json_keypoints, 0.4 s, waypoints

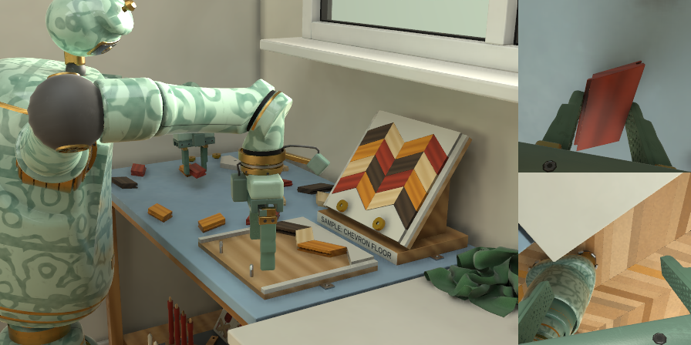R 416 -382 216, 0 0 -100, 0 -100 0, 110. L 356 592 58, 2 1 -100, 94 33 2, 43. Base. Camera 280 -1358 628, 13 95 -29, 99 -13 0
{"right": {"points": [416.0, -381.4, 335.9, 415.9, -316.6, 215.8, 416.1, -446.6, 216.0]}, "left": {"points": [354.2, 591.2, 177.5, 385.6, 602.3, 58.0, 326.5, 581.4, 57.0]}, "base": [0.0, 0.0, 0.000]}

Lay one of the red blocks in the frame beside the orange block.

{"right": {"points": [416.6, -381.8, 335.4, 416.5, -316.9, 215.4, 416.7, -446.9, 215.5]}, "left": {"points": [401.9, 478.6, 190.1, 420.5, 496.4, 70.3, 385.7, 460.9, 69.9]}, "base": [-0.1, -0.1, 0.000]}
